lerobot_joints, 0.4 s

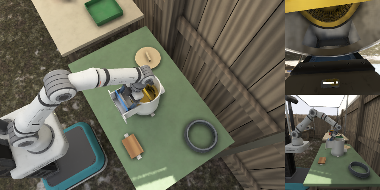R joints 7 39 83 -2 88 -7, 560 -68 188, -50 2 -86, 1 -100 -3, 95. Torso joints 451. Camera 448 -445 1237, 18 32 -93, 87 -49 0
{"j1.pos": 6.7, "j2.pos": 39.5, "j3.pos": 82.8, "j4.pos": -2.4, "j5.pos": 88.0, "j6.pos": -7.0, "grip.pos": 87, "t1.pos": 451.4}

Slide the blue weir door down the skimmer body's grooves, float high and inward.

{"j1.pos": 6.5, "j2.pos": 39.2, "j3.pos": 82.9, "j4.pos": -2.8, "j5.pos": 87.9, "j6.pos": -6.5, "grip.pos": 100, "t1.pos": 451.2}
